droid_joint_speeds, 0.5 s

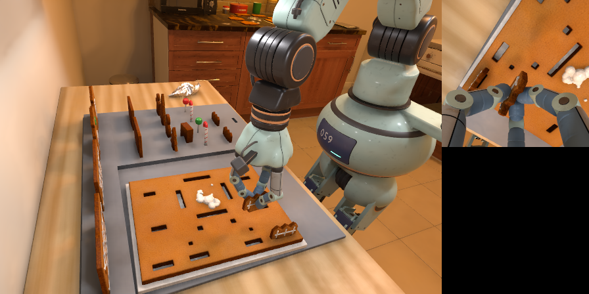R joints -21 37 100 3 37 102, 475 205 99, 0 7 -100, 11 -99 -7, 5, tips 0 -14 146, 7 5 144, -7 5 144. Torso joints 311. Base. Camera 706 514 447, -36 -75 -55, -92 37 10

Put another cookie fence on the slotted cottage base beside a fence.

[-0.10, 0.20, -0.22, 0.01, 0.02, 0.34, 1.00, 0.000, 0.000, 0.000, 0.000, 0.000, 0.000, 0.000, 0.000, 0.000, 0.000, 0.000, 0.000, 0.000]
